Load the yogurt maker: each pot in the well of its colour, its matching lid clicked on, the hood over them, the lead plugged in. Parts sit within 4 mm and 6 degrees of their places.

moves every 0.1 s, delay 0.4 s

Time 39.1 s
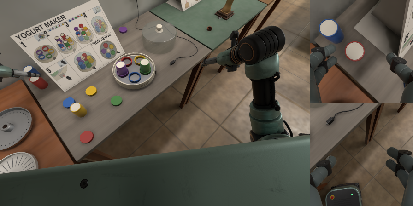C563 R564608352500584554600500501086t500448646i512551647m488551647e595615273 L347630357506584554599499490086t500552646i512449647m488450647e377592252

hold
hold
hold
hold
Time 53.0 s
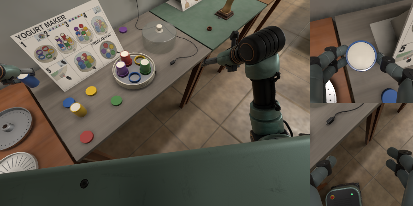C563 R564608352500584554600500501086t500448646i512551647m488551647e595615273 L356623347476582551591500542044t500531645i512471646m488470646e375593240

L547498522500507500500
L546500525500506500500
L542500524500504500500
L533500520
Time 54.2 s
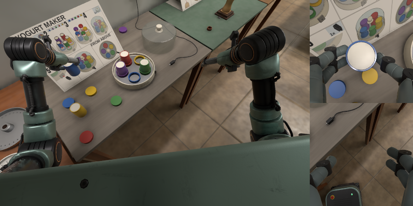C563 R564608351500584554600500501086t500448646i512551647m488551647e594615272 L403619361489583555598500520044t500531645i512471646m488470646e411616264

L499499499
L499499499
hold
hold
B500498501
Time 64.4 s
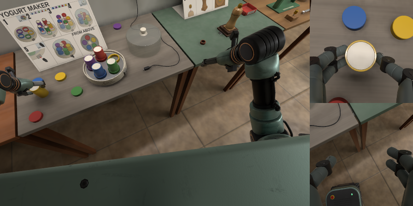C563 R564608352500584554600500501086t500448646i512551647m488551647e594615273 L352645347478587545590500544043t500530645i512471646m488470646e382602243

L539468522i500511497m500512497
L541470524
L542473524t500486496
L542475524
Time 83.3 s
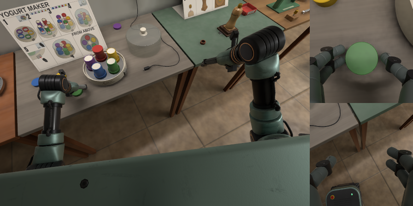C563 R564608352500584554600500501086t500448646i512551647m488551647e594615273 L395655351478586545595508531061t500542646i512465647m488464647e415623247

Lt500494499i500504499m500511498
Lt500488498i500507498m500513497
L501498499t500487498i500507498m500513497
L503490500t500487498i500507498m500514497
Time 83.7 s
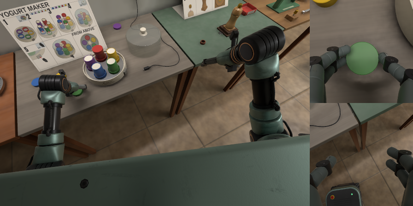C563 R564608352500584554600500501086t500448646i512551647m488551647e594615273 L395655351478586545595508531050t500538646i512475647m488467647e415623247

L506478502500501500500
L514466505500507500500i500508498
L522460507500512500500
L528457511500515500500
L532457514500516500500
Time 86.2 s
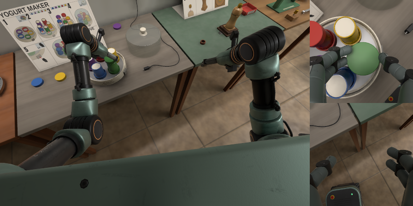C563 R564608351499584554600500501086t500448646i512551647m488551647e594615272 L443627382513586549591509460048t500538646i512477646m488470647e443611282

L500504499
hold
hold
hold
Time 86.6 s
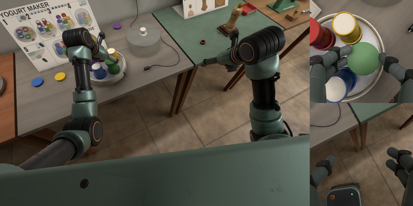C563 R564608351499584554600500501086t500448646i512551647m488551647e594615272 L442631382513586549591509460048t500538646i512477646m488470647e442612280

L499500499t500494499i500504499m500507499
L499499499t500500501i500500501m500501500
Lt500502500i500498500m500498500
L500498499t500503500i500497500m500497500
L500497499t500503500i500495500m500496500
L500495499t500507500i500487500m500491500
L498490499t500510500i500480500m500487500
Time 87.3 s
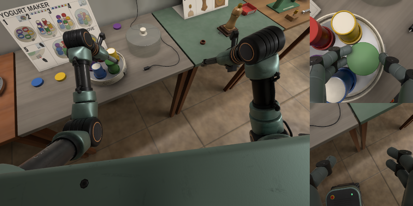C563 R564608352499584554600500501086t500448646i512551647m488551647e594615273 L442631382513586549591509460049t500539646i512477646m488469647e442612280

L495486500t500506500
L484488504t500502500
L474493508
L473499508
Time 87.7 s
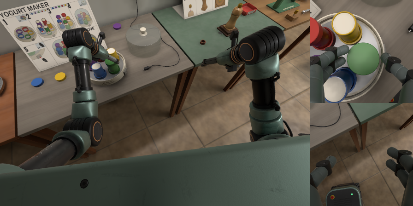C563 R564608351499584554600500501086t500448646i512551647m488551647e594615272 L442630382513586549591509460061t500544646i512469647m488463647e442612280

L482506505
L492511501
L498513499
L499518498t500498500
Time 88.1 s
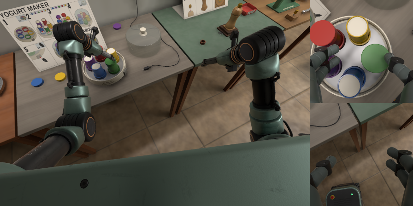C563 R564608352499584554600500501086t500448646i512551647m488551647e594615273 L435626384513586549591509460077t500548646i512455646m488454647e437610283

L499523498
L498523499498500502500
hold
hold
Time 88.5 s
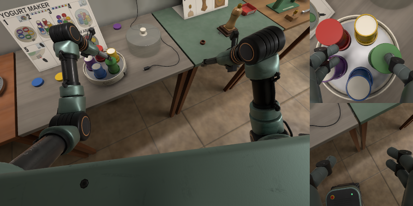C563 R564608352499584554600500501086t500448646i512551647m488551647e594615273 L432628386514586550591508460077t500548646i512455646m488454647e433609284

hold
L498508498t500503501i500496500m500497499
L497495498t500506502i500493501m500494500
L493486497t500507501i500494500
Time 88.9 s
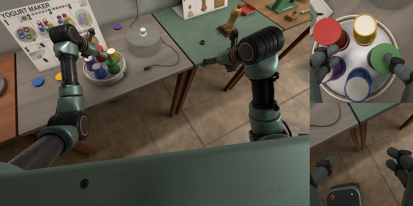C562 R564608352499584554600500501086t500448646i512551647m488551647e593616274 L432629387517585550592505460076t500547645i512455646m488454647e431609286

L488479494501499503500t500506501
L473479488501495502500t500502500
L459487484501490501500t500499500
L450497485501487500500t500498499
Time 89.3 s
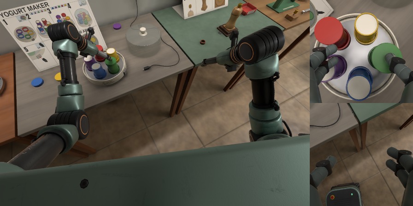C563 R564608352499584554600500501086t500448646i512551647m488551647e594615272 L431628385515587548592506460084t500551646i512450647m488450647e432608284

L447503487500486500500
L447508489500486500500
L447512490500486500500
L450515492500487500500
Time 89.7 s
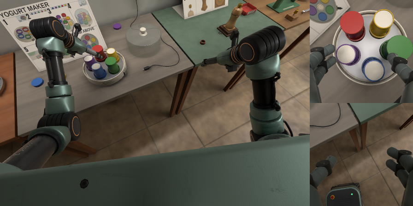C563 R564608351499584554600500501086t500448646i512551647m488551647e594615273 L418621381509586550595508470089t500554646i512448646m488448647e425608283

L449518494500486501500
L450521497500486501500
L453524498500486500500
L456528500500486500500
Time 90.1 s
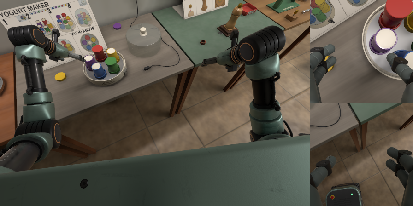C563 R564608351499584554600500501086t500448646i512551647m488551647e594615273 L396626377499586550599508489088t500553645i512448646m488448647e411608277

L463529500500488501500
L474527500501491501500
L487522500501494501500
L496512499
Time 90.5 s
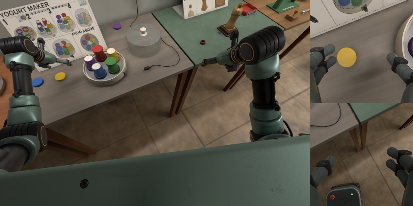C563 R564608352500584554600500501086t500448646i512551647m488551647e594615273 L375636376489587549599508510088t500553645i512448646m488448647e403605273

hold
L501499499500500500500
L501498499
L501500499t500496500i500505500m500503500
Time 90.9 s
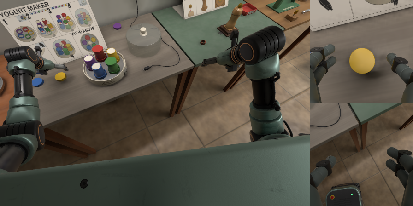C563 R564608351500584554600500501086t500448646i512551647m488551647e594615273 L365647377482586547597508521088t500553645i512448646m488448647e402604274

L501508497t500488500i500512500m500511500
L501516495i500512500
L501517495t500491500i500512500m500511500
L501514497t500495500i500512500m500512500
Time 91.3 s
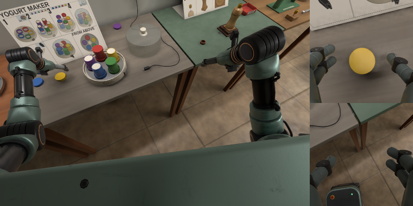C563 R564608351500584554600500501086t500448646i512551647m488551647e594615273 L365647377482586547597508521088t500553645i512448646m488448647e402604274

L501509498t500497500i500512500m500512500
Lt500492500i500512500m500512500
L500500499t500488500i500510500m500512500
Lt500501500i500505500m500500499
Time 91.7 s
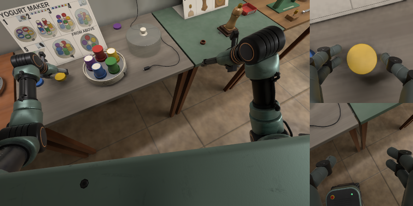C563 R564608351500584554600500501086t500448646i512551647m488551647e594615273 L366653376482586547597508521064t500541645i512461646m488460647e402606273

Lt500499500i500500499m500503499
Lt500495499i500502499m500507498
Lt500488498i500505499m500510498
Lt500486497i500507498m500512497
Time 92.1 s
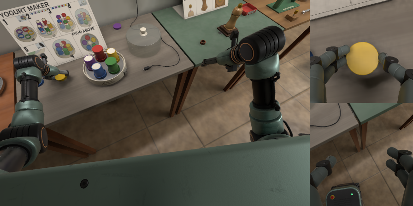C563 R564608352500584554600500501086t500448646i512551647m488551647e594615273 L366655375482586547597508521049t500537646i512474647m488468648e403606272

L501497499
L503490500i500508498m500513498
L507481503
L516470507500498500500
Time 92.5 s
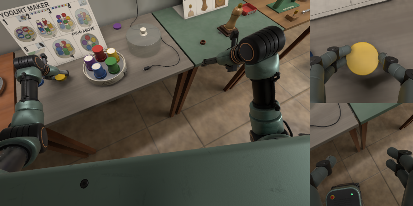C563 R564608352500584554600500501086t500448646i512551647m488551647e594615273 L366655375482586547597508521048t500537646i512475646m488468647e403606273

L525464512500496500500
L531462515500495500500
L534465516500495500500
L538466517500495500500
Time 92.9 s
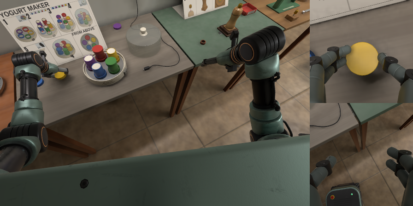C563 R564608351500584554600500501086t500448646i512551647m488551647e594615273 L368650376482586547597508521047t500536645i512475646m488468647e403606273

L539469516500494500500
L541471516500494500500
L543473516500495500500
L544478515500495500500
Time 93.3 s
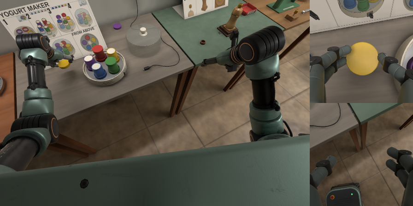C563 R564608351500584554600500501086t500448646i512551647m488551647e594615273 L381635383479586546596508528047t500536645i512475646m488468647e410605280

L546481514500495500500
L548486513500495500500
L550489513500495500500
L551495511500495500500
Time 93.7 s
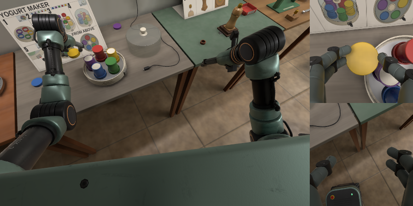C563 R564608351500584554600500501086t500448646i512551647m488551647e594615272 L398623390475586544593508536047t500536645i512475646m488468647e423601289

L550500510500495500500
L547507509500495500500
L542513507500495500500
L530517504
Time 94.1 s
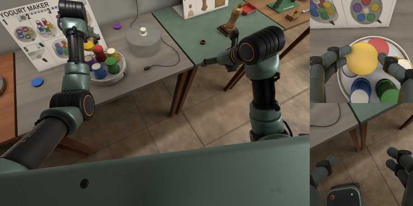C563 R564608351500584554600500501086t500448646i512551647m488551647e594615272 L419618396472586542590508543047t500536645i512475646m488468647e438596296

L515516501501498500500
L505509499
L500503498
hold
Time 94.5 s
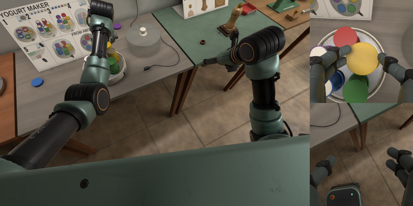C563 R564608351499584554600500501086t500448646i512551647m488551647e594615272 L438622400469587539586509549047t500536645i512475646m488468647e451590299

hold
L498503499
L498506499
L498508499
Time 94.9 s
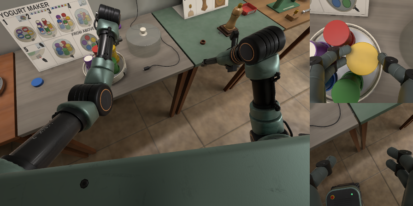C563 R564608351499584554600500501086t500448646i512551647m488551647e594615272 L441626400468586540586508551047t500536645i512475646m488468647e454590299

L499508499
L499508498
L499506498
L499503499
hold
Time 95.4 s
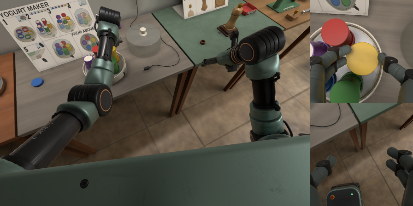C563 R564608351499584554600500501086t500448646i512551647m488551647e594615272 L440628401468586540586508551047t500536645i512475646m488468647e453590298

hold
hold
Lt500494499i500504499m500507499
L499499498t500501500i500500501m500501500
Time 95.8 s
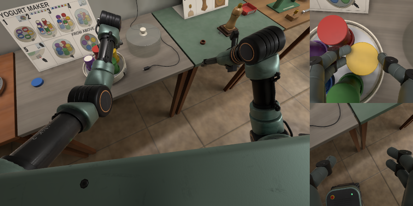C563 R564608351499584554600500501086t500448646i512551647m488551647e594615272 L440631401468586540586508551047t500536645i512475646m488468647e453591298

Lt500501500i500498500m500498500
L500498499t500502500i500497500m500497500
L500497499t500503500i500495500m500496500
L499495499t500508500i500487500m500492500
L498490498t500511500i500482500m500488499
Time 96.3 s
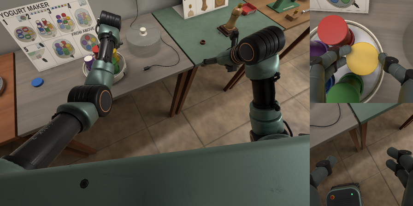C563 R564608351499584554600500501086t500448646i512551647m488551647e594615272 L440631400468586540586509551049t500537645i512475646m488467647e453591298

L495485496t500507500i500484500m500490499
L485487488t500503500
L476493481m500498500
L477501483i500498500
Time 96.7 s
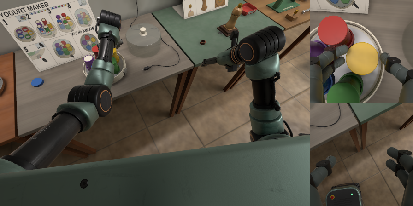C563 R564608351499584554600500501086t500448646i512551647m488551647e594615272 L440630401468586540586508550061t500542645i512468646m488462647e453591298

L484506489
L492510494
L498513497
L500518498499500500500
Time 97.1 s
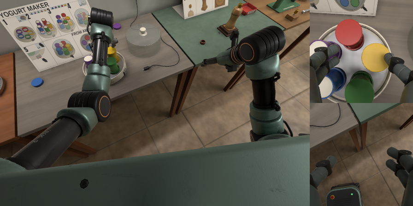C563 R564608351499584554600500501086t500448646i512551647m488551647e594615272 L433626396468586540586508550076t500548645i512455646m488454646e451595296

L499522498
L498522498
Lt500501501
Lt500501502
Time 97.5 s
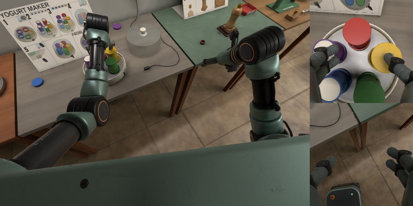C563 R564608352499584554600500501086t500448646i512551647m488551647e594615273 L431628395469586541586507551076t500547645i512454646m488454647e450599294

hold
L498518497t500505502i500497500m500497500
L498507497t500510502i500494500m500494500
L497494498t500511501i500494500
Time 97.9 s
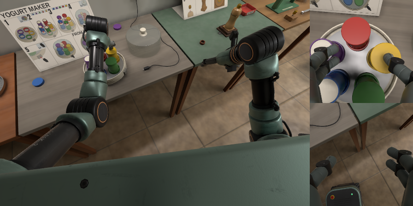C562 R564608352499584554600500501086t500448646i512551647m488551647e593616274 L431629396471585544586504551075t500546644i512454646m488454647e449600294

L493486497t500510501
L486481495t500507500
L470482488t500499499
L455486484t500496499
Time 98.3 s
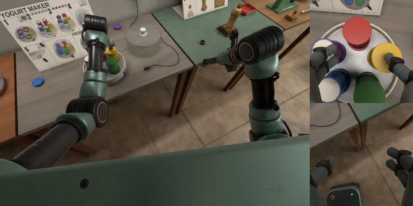C563 R564608352499584554600500501086t500448646i512551647m488551647e593616274 L430629395471586542586505551082t500549646i512451647m488450647e449600294

L446494483
L444499484
L444503484
L446504483
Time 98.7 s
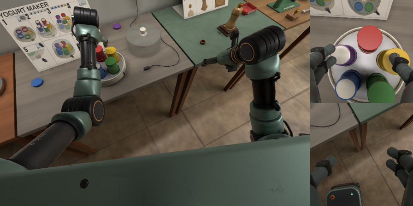C563 R564608351499584554600500501086t500448646i512551647m488551647e594615272 L421622391469586540586508550091t500556646i512448647m488448647e445599293

L445506483
L447508483
L446511483
L446512483
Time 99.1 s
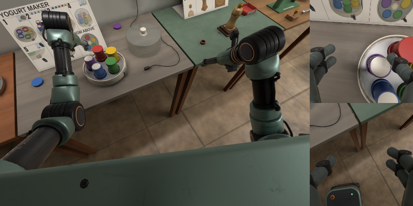C563 R564608351499584554600500501086t500448646i512551647m488551647e594615272 L402622386469586540586508550088t500553646i512448647m488448647e430603290

L447514483
L448515484
L448518484
L450520484
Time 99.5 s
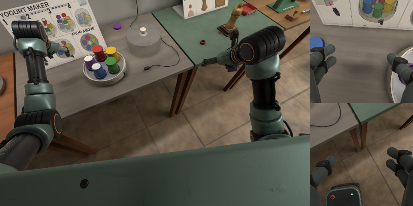C563 R564608351499584554600500501086t500448646i512551647m488551647e594615273 L378626379469586540586508550088t500553646i512448647m488448647e412603283

L454523485
L458525487
L471524490
L484519494
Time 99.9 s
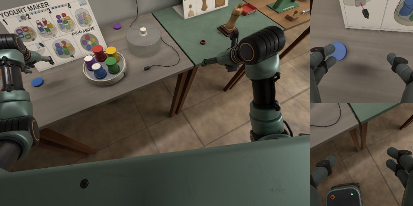C563 R564608351499584554600500501086t500448646i512551647m488551647e594615273 L353634372469586539586508550088t500553646i512448647m488448647e399601276

L494511497
hold
hold
hold
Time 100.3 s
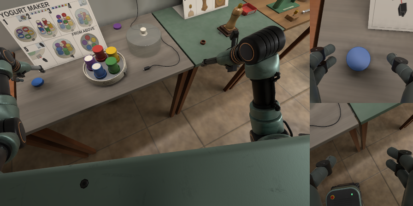C563 R564608352500584554600500501086t500448646i512551647m488551647e595615273 L338645367469587539586508550088t500553646i512448647m488448647e393597273

hold
hold
L502499499
hold
hold
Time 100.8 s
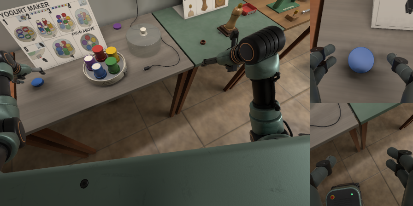C563 R564608351500584554600500501086t500448646i512551647m488551647e594615273 L336647367469586540586508550088t500553646i512448647m488448647e392597273

L501499499
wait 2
L500507497t500492500i500509500m500508500
L499516495t500489500i500512500m500512500
L499519495i500512500m500512500
L500515497t500493500i500512500m500512500
